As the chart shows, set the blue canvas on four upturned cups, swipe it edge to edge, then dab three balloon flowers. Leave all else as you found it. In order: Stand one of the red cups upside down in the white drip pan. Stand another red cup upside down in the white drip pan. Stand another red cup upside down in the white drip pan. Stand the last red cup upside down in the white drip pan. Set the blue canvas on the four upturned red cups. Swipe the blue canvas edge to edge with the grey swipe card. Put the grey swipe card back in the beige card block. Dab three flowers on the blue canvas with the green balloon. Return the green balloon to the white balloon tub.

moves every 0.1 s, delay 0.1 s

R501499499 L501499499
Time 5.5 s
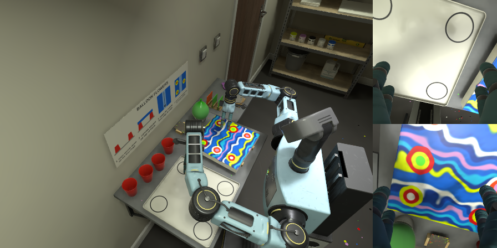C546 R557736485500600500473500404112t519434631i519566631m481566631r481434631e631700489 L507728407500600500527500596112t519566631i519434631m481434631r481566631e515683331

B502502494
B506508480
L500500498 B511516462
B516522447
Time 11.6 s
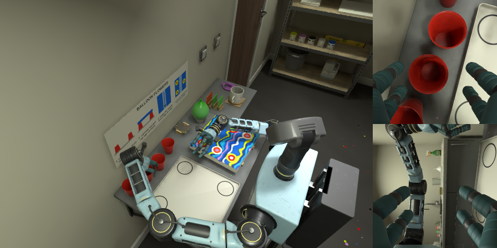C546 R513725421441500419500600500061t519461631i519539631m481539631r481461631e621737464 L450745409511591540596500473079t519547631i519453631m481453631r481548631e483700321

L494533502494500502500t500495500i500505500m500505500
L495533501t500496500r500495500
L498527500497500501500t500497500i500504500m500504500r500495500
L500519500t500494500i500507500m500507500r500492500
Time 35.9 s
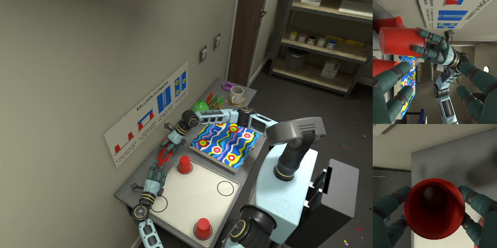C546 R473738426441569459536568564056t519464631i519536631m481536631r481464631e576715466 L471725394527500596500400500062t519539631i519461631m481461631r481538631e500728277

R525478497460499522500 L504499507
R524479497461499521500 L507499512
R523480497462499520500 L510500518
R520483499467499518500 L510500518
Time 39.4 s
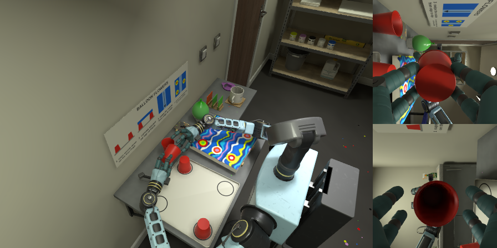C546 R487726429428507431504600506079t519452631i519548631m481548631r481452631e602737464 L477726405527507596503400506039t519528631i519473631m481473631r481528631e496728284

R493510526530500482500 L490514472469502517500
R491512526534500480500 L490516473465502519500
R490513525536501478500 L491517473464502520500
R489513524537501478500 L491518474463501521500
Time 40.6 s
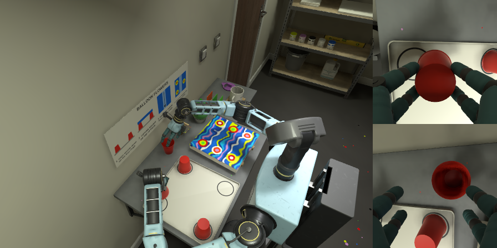C546 R477741453468595495550522584079t519452631i519548631m481548631r481452631e572704466 L467746379495596528549478584039t519528631i519473631m481473631r481528631e485703288

R496506508517500491500 L499532490483501509500
L501531495
R500501501504500498500 L502524498
R501500499 L502517499
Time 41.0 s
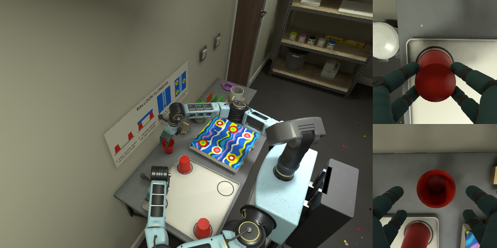C546 R476743456477597513551501586079t519452631i519548631m481548631r481452631e564700460 L466756376486598510551499586039t519528631i519473631m481473631r481528631e484704294

L502509500
hold
hold
hold
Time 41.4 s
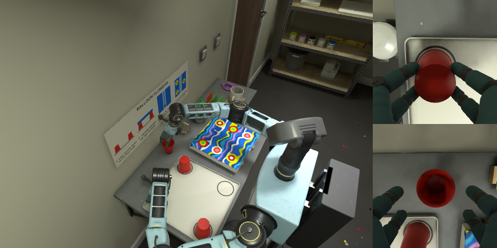C546 R476743456478597513551500586079t519452631i519548631m481548631r481452631e563700460 L466758375485598509551499586038t519527630i519473631m481473631r481527631e484705294

hold
hold
L500500500500500500500
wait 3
L501500500
hold
hold
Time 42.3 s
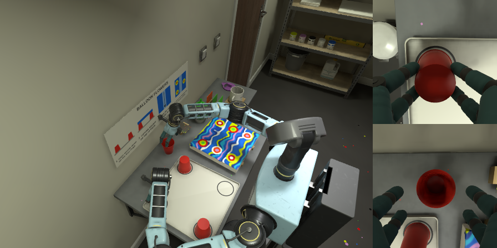C546 R476743456478597513551500586079t519452631i519548631m481548631r481452631e563700460 L466758375485598509551500586038t519527630i519473631m481473631r481527631e484705294

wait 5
R499505501t500501500i500499500m500499500r500501500 Lt500497500i500506499m500506499r500493499
R497511502 Lt500499500i500502500m500502500r500497500
R494522503 L501500500t500501500i500499500m500499500r500501500
R493529504t500506500i500495500m500495500r500505500 Lt500503500i500497500m500497500r500503500
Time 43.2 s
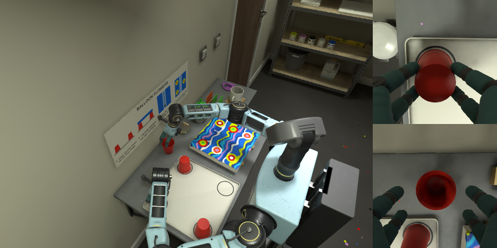C546 R475745456478597513551500586078t519453631i519547631m481547631r481452631e563700460 L466758375485598509551500586039t519528631i519472631m481473631r481528631e484705294

R494534504i500495500m500495500r500505500 Lt500505500i500495500m500495500r500505500
R496533502t500501500i500499500m500499500r500501500 Lt500511500i500489500m500488500r500511500
R498527501t500504500i500493500m500493500r500507500 L501499500t500509500m500490500
R500520500t500505500i500495500m500495500r500505500 Lr500506500
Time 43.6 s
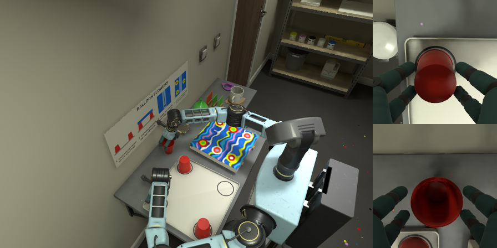C546 R473755457478597513551500586071t519457631i519544631m481544631r481456631e562704458 L466758375485598509551500586055t519536631i519465631m481465631r481535631e484705294

Rt500512500i500488500m500488500r500512500 Lt500501500i500498500
Rt500512500i500488500m500488500r500512500 Lm500499500
Rt500502500i500496500m500496500r500503500
Rt500503499i500492499m500492499r500506499
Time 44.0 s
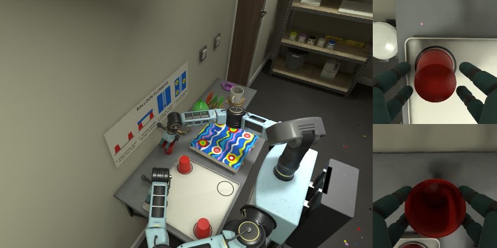C546 R473759457478597513551500586056t519465631i519537631m481537631r481464631e561706457 L466758375485598509551499586062t519539631i519461631m481461631r481539631e484705294

hold
R501499500t500504499 L501499500
R501493500t500504500 L501495500
R502485499 L502489500501500499500
R504474496496499503500 L504478502505500497500
R508466490490499506500 L507469504510500494500
